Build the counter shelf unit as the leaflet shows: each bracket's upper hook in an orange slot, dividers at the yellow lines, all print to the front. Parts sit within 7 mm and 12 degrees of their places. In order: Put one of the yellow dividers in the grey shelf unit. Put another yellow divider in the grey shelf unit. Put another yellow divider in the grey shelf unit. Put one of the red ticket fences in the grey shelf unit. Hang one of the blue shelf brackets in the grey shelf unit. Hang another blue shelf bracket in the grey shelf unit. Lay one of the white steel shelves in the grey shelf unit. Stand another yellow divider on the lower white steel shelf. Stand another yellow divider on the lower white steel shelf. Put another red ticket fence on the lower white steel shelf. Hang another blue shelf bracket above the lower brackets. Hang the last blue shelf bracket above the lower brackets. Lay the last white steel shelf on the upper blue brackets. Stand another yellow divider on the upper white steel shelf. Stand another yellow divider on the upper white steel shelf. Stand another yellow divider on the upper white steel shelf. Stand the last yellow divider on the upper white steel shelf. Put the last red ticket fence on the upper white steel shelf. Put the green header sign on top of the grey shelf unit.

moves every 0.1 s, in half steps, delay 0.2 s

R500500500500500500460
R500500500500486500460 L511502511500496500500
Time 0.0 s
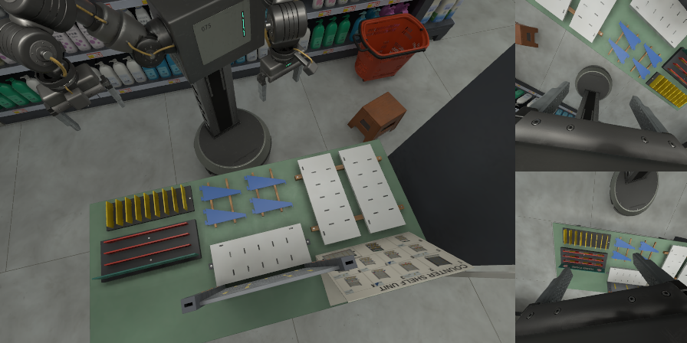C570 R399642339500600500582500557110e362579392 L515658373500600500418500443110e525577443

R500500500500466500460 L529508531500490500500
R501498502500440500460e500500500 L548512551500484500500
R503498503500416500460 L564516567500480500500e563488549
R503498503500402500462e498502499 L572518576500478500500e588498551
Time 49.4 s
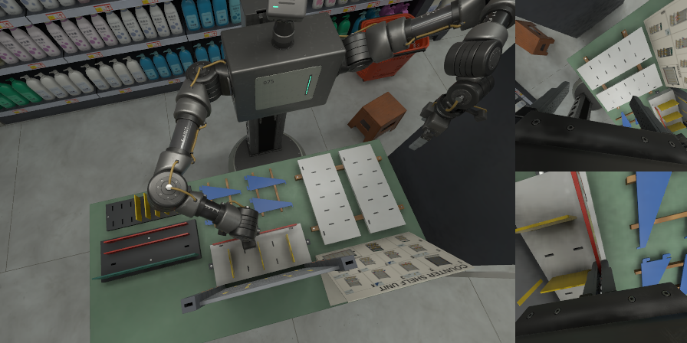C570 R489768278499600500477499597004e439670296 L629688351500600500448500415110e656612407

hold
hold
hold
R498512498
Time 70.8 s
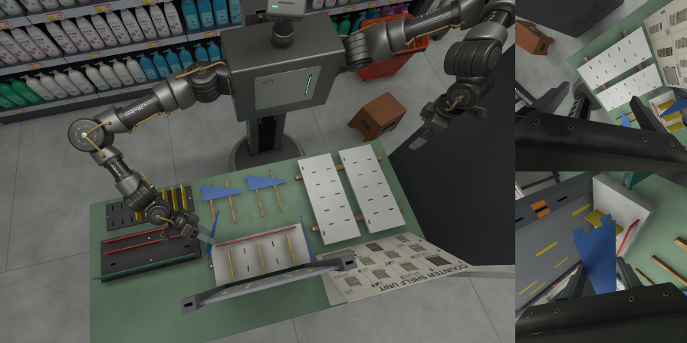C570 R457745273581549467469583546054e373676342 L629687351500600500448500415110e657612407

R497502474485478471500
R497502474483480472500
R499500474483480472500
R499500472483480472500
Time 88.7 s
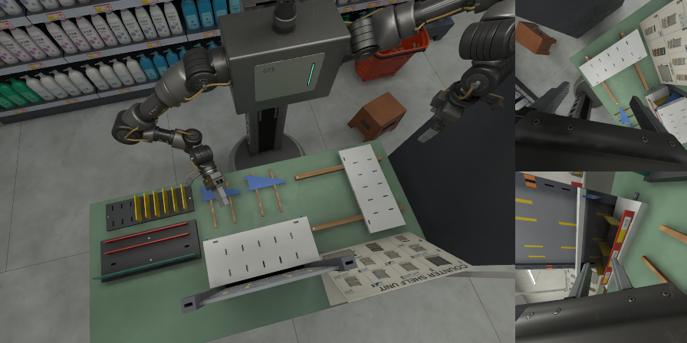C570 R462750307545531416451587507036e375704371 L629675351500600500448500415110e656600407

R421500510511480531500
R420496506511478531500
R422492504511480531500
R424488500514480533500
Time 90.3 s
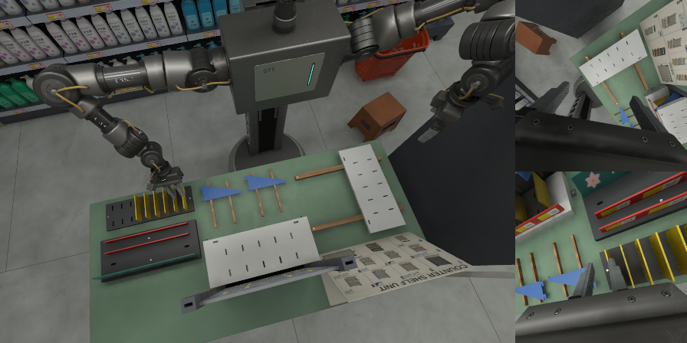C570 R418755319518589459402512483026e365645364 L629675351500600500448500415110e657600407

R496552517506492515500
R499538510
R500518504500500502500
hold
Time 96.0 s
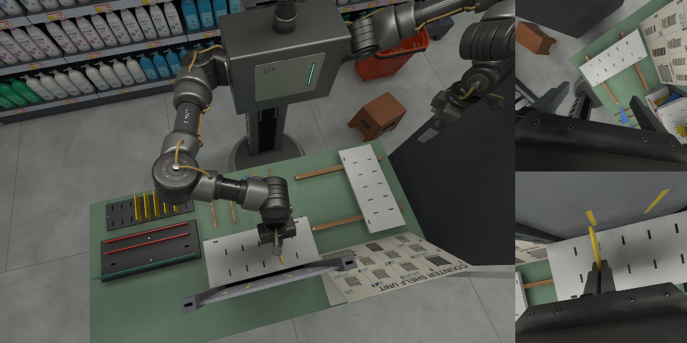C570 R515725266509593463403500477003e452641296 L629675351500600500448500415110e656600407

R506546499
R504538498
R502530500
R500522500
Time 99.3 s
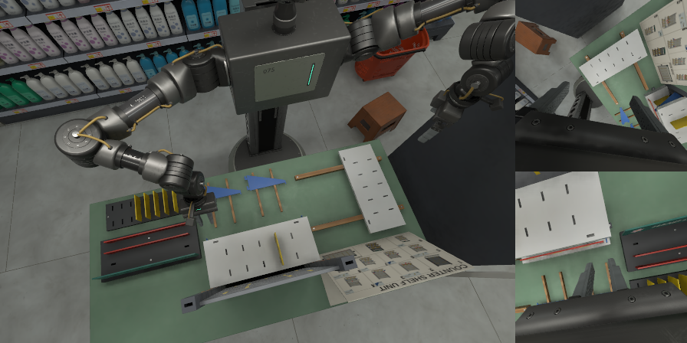C570 R449732288509593463403500477026e384649328 L629675351500600500448500415110e656600407

R414550559
R418548563
R419548567
R421550569
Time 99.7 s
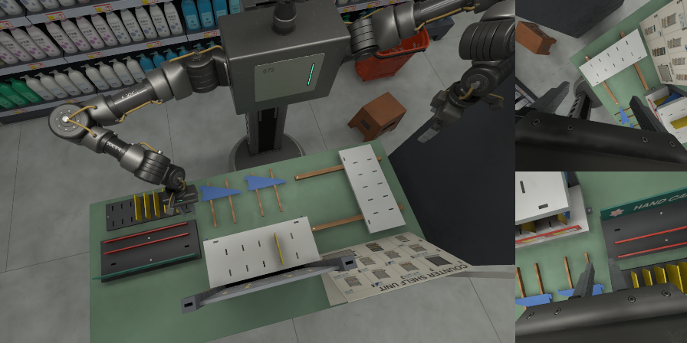C570 R430743300509593464403500477026e369659350 L629675351500600500448500415110e656600407

R423556569
R434564563
R445566554e486492562
R462558536e496488523
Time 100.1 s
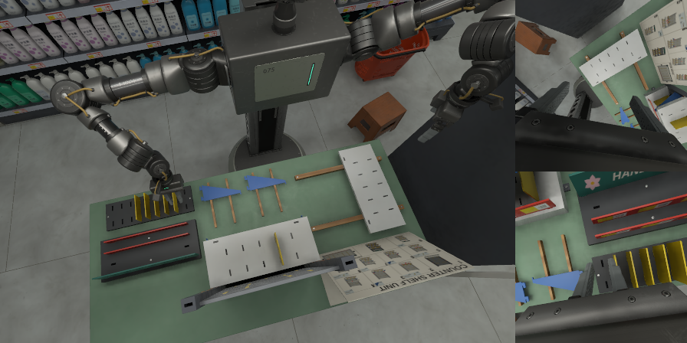C570 R414755314508593464403500477026e362662374 L629675351500600500448500415110e656600407

R480546518e499492494
R493528507e501498488
hold
hold
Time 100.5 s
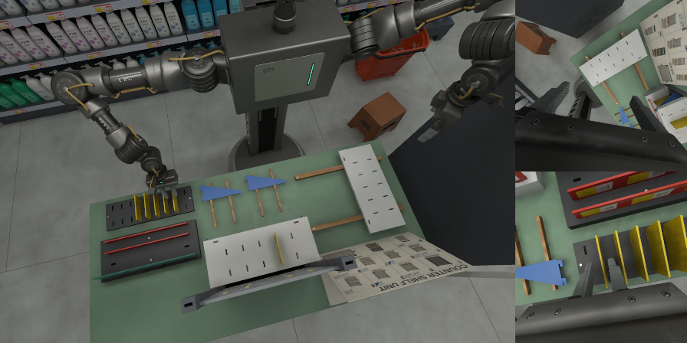C570 R407766321508593464403500477026e362660376 L629675351500600500448500415110e656600407

hold
hold
R502526498
R502550498
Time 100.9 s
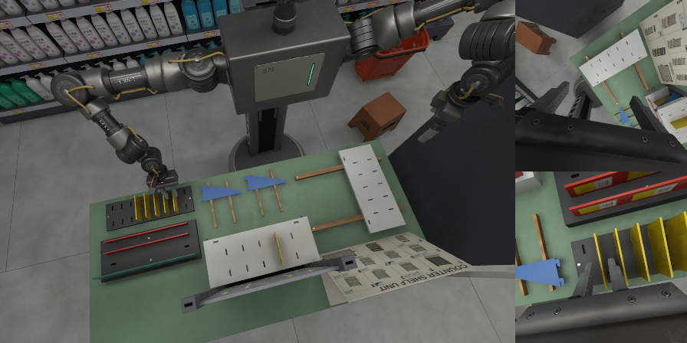C570 R407766321509593463403500477026e362660376 L629675351500600500448500415110e656600407

R502556498
R502546500
R502528500
R500510502
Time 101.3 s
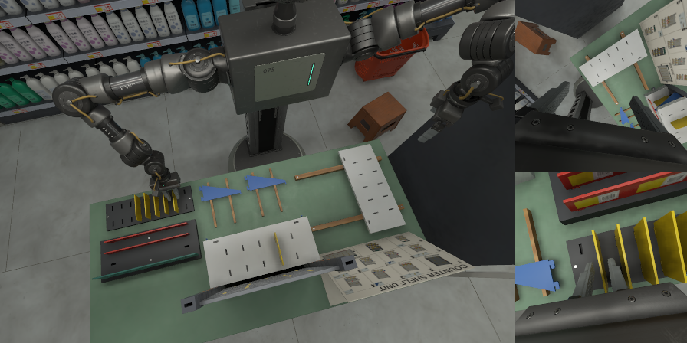C570 R407775320509593464403500477026e364663366 L629675351500600500448500415110e656600407

hold
R500498502500500500474
hold
hold
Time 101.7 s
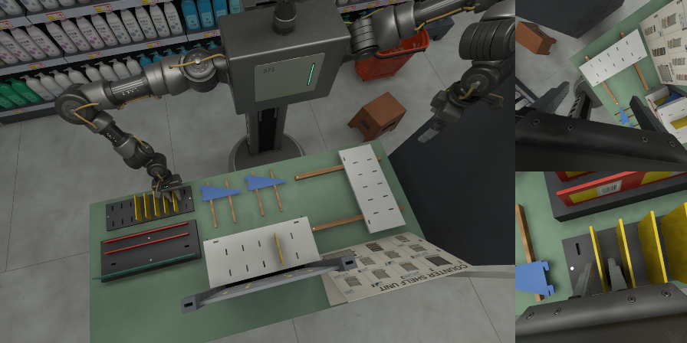C570 R407778321509593463403500477026e364664365 L629675351500600500448500415110e656600407

hold
R500500500
hold
hold
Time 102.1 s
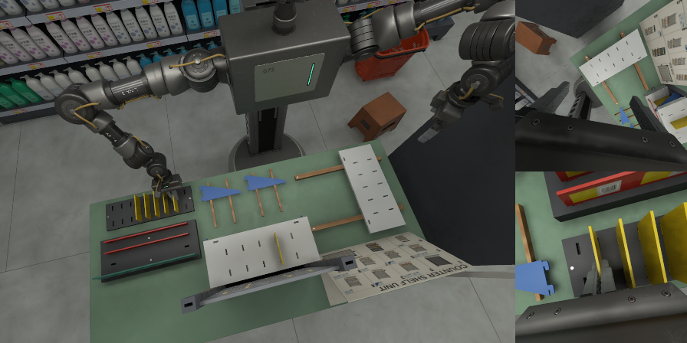C570 R407778321509593463403500477003e364664365 L629675351500600500448500415110e656600407

R502474498
R506444495
R518422484500500498500
R531414471
R543414455502500500500
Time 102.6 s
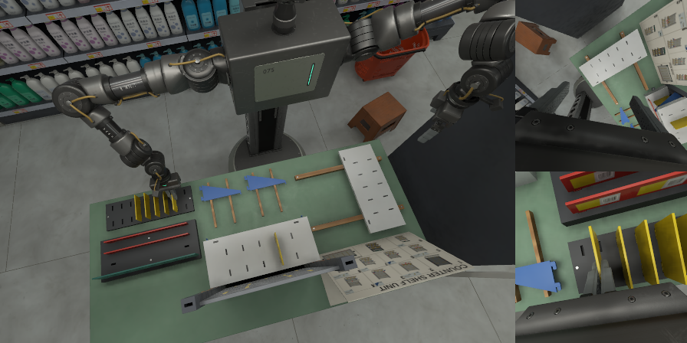C570 R409768319509593463403500477003e362661372 L629675351500600500448500415110e656600407

R551420446
R558424440502500500500
R562430439
R566432441
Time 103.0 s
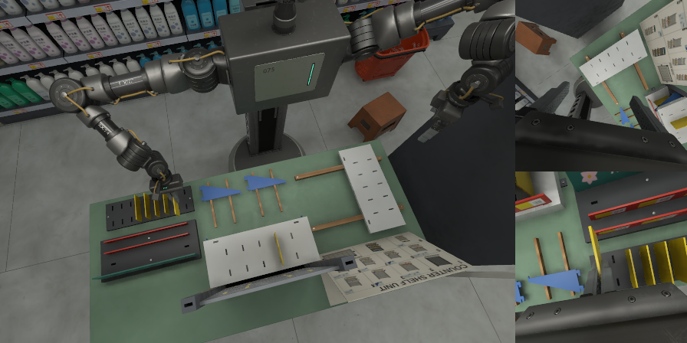C570 R419751309510593464403501477003e364661365 L629675351500600500448500415110e656600407

R566432441
R568432440502500500500
R568432440
R568432444e557462411
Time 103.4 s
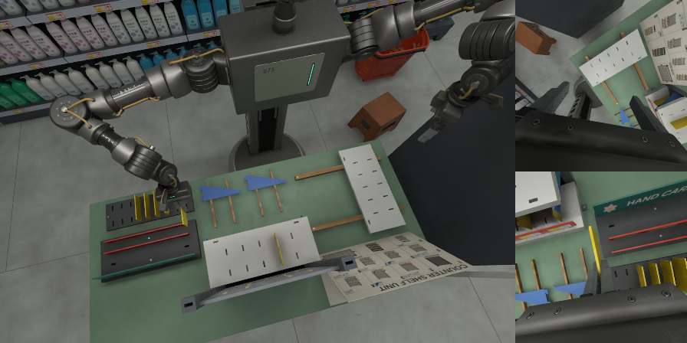C570 R432737297510593464403502477003e371659346 L629675351500600500448500415110e656600407

R571430448e561450415
R571432450498500502500e566432423
R575438450e571420430
R581448447e582418435
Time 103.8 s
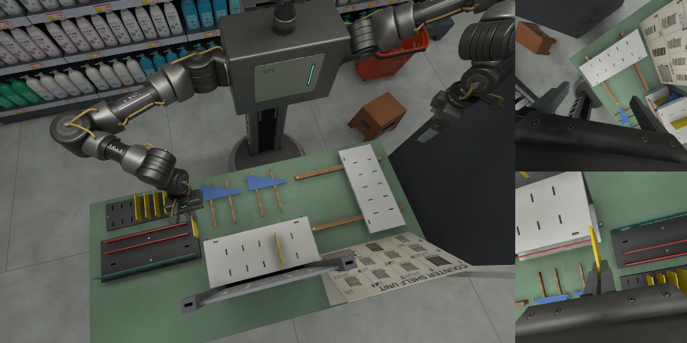C570 R447722285510593465403501477003e384649328 L629675351500600500448500415110e656600407

R585456445498500500500e588432438
R588470442
R590482440498500500500
R590498438
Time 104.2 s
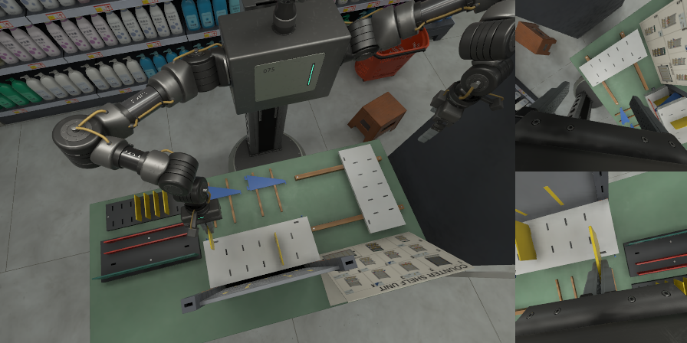C570 R464713274509593464403500477003e402635315 L629675351500600500448500415110e656600407

R586514441
R573536450
R558552462
R532554478e538528480
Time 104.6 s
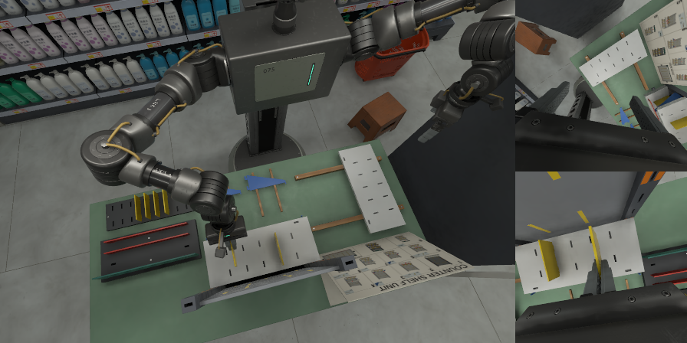C570 R482716262509593464403500477003e421636304 L629675351500600500448500415110e656600407

R511546491
R500526500
hold
hold
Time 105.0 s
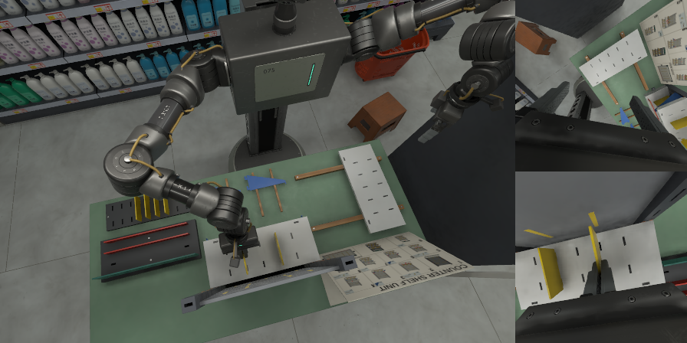C570 R487725259509593463403500477003e426640301 L629675351500600500448500415110e656600407

hold
R500520500
R498538498
R498546498
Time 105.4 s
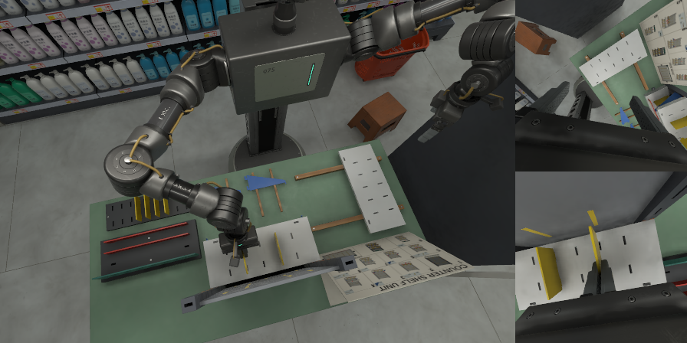C570 R487726259509593463403500477003e426641301 L629675351500600500448500415110e656600407

R498540498498500500500
R500532500
R502522502
R500514500
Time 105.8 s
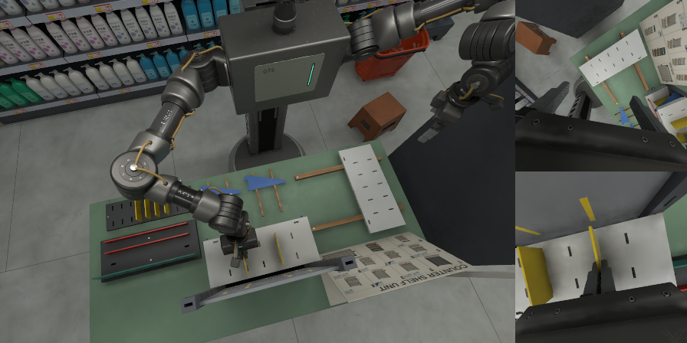C570 R487735258509592463403500477003e426647300 L629675351500600500448500415110e656600407

hold
hold
R498502500500500500523
hold
hold
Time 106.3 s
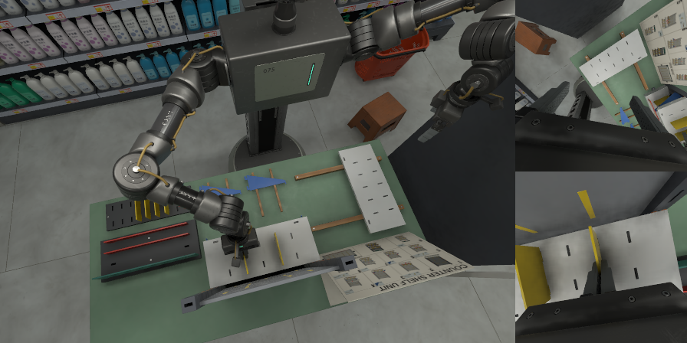C570 R487736259509592463403500476003e427648300 L629675351500600500448500415110e656600407

hold
hold
hold
R500484500
R500458498
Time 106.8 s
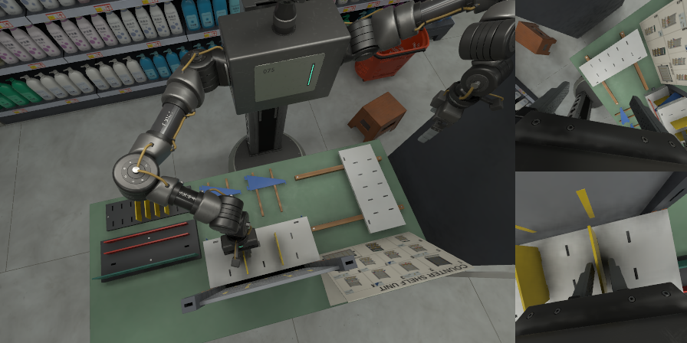C570 R487736259509592463403500476026e427648300 L629675351500600500448500415110e656600407

R496428500500502500500
R488406503502506500500
R464406506504514498500e472438523
R434418507506526495500
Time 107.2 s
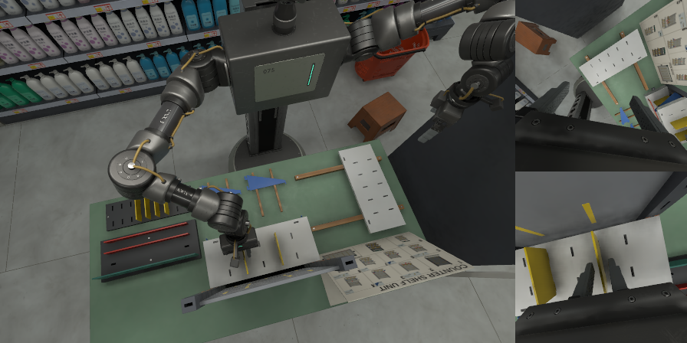C570 R486726259509592463403500477026e425640301 L629675351500600500448500415110e656600407

R411442510508534495500e440456539
R399462511507538493500e434464543
R393480511507538493500e430482544
R391492512510538495500e432498541
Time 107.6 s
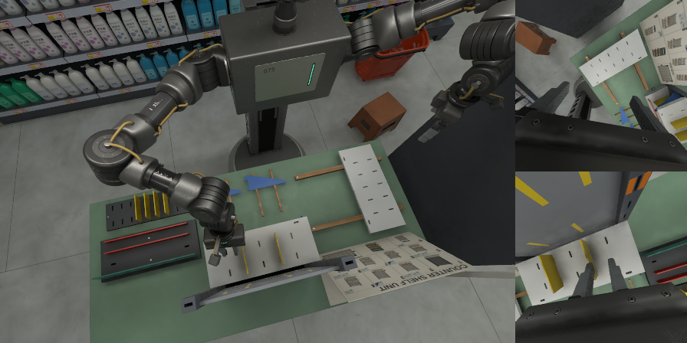C570 R472710260505594465400504497026e413631309 L629675351500600500448500415110e656600407

R391502512510538495500e438496543
R391512512510538495500e442500542
R391524512510538495500
R391536512510538497500
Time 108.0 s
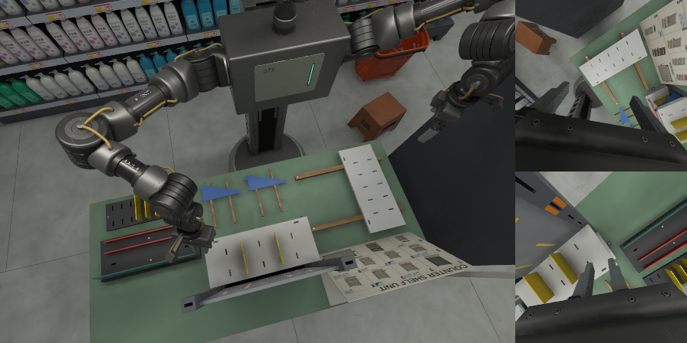C570 R449709263500595470403508524026e399630318 L629675351500600500448500415110e656600407

R392546509510538497500
R398552509510538495500
R405558510510538495500
R409562512510538495500
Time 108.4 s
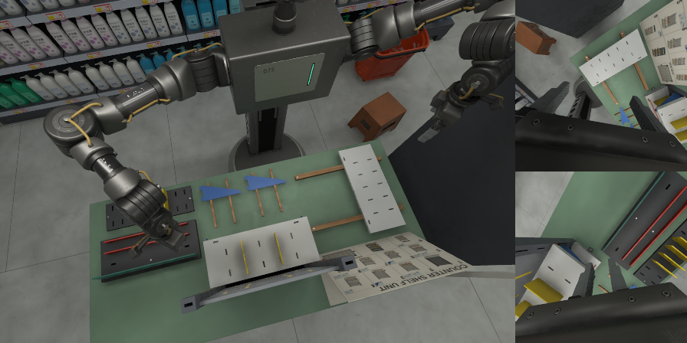C570 R426717265496597478414508551026e389638325 L629675351500600500448500415110e656600407

R413564511510538495500
R415566511510538495500
R419568511510536495500
R421570510510538495500
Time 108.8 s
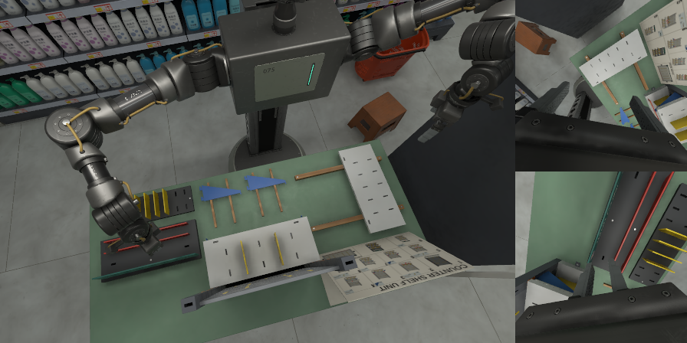C570 R407731267496599486432507573026e384646329 L629675351500600500448500415110e656600407

R423574510508538495500
R425576510508538495500
R429582512508536495500
R437582509508532495500
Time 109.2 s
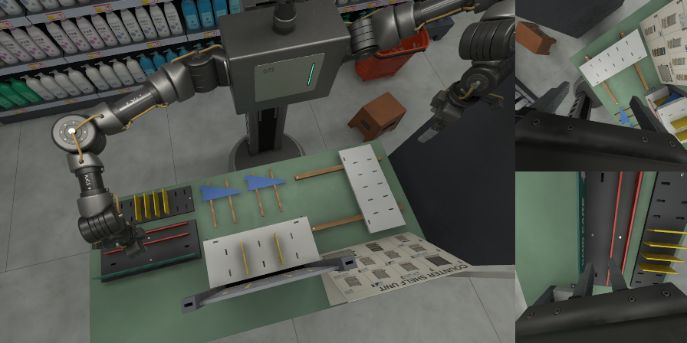C570 R391746269497600494455504589026e383654328 L629675351500600500448500415110e656600407

R450574507506524497500
R470558505504516498500
R486536501
R496516500500504500500
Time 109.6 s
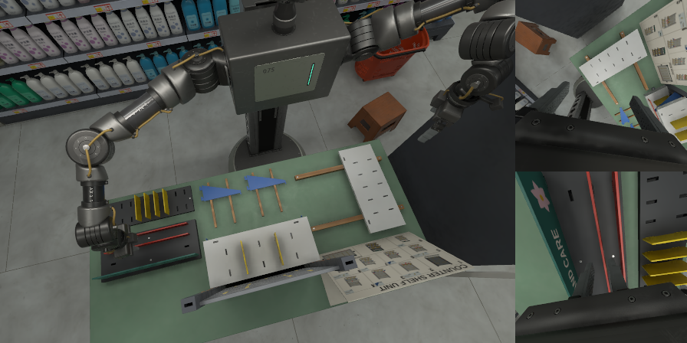C570 R378762271500600500474500597026e387663324 L629675351500600500448500415110e656600407

R500502500
hold
hold
R502524500498498500500
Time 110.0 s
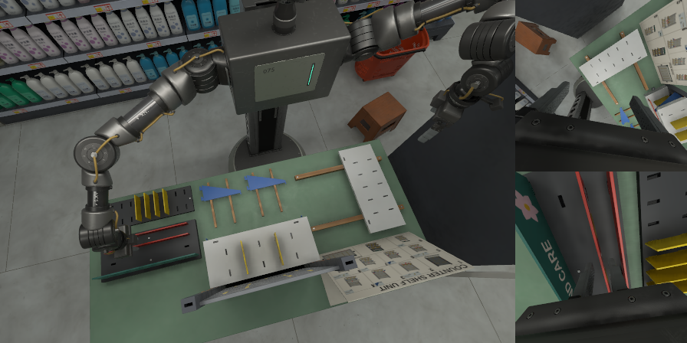C570 R377766271500600500477500597026e387664324 L629675351500600500448500415110e656600407

R502548500
R502556500
R502546498
R500528500
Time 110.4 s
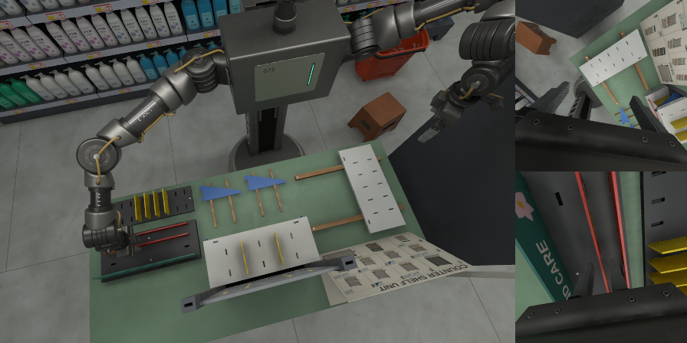C570 R378772271500600500476500597026e389669322 L629675351500600500448500415110e656600407

hold
hold
R500498502500500500474
hold
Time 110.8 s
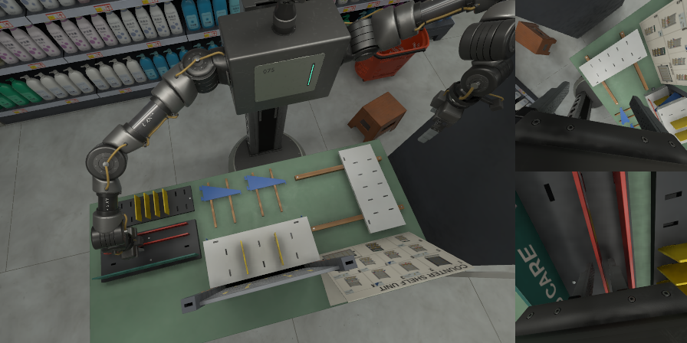C570 R378777271500600500476500597026e391672322 L629675351500600500448500415110e656600407

hold
hold
hold
hold
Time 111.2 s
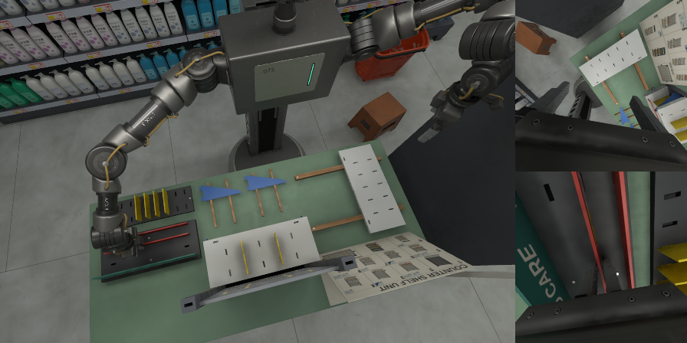C570 R378777271500600500476500597005e391672322 L629675351500600500448500415110e656600407

R500496500
R500478500
R500456500
R500440500
R500436500500500500500
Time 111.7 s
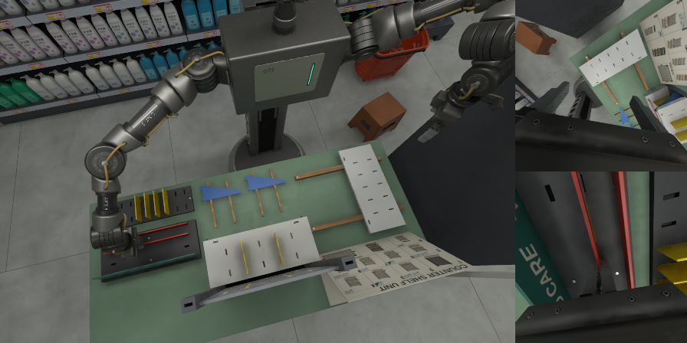C570 R378774271500600500476500597004e389669323 L629675351500600500448500415110e656600407

R500446500
R500462500
R500480500
hold
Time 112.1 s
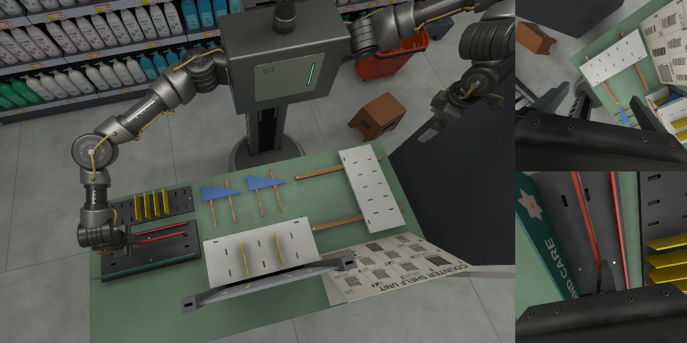C570 R378762271500600499476501597004e386662325 L629675351500600500448500415110e656600407

hold
hold
R528488503
R557474508
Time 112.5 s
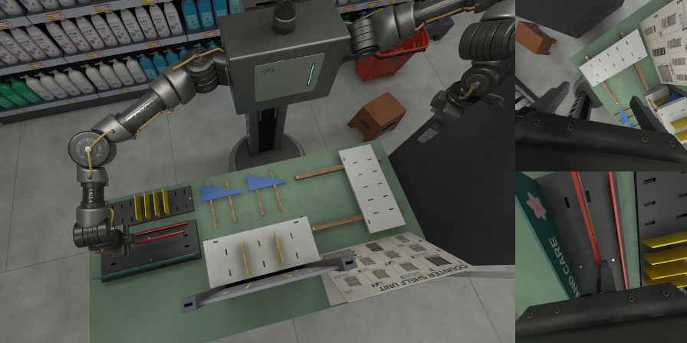C570 R378761271500600499476500597004e386662326 L629675351500600500448500415110e656600407

R584462511
R596454516
R604450517
R606450517e505474493
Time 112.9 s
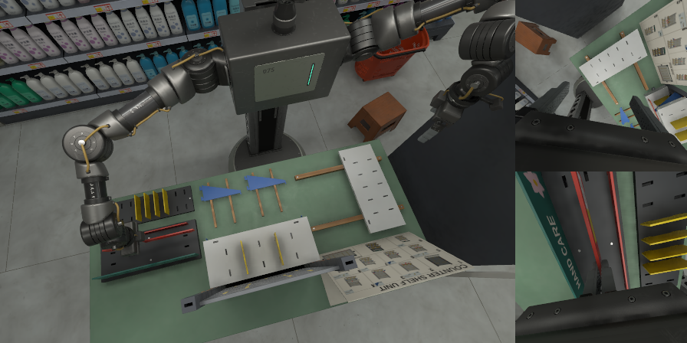C570 R393754273499600499476501597004e383658328 L629675351500600500448500415110e656600407

R604450517e514472484
R604448517502500498500e520472480
R605446519e526468475
R603448521e533460470
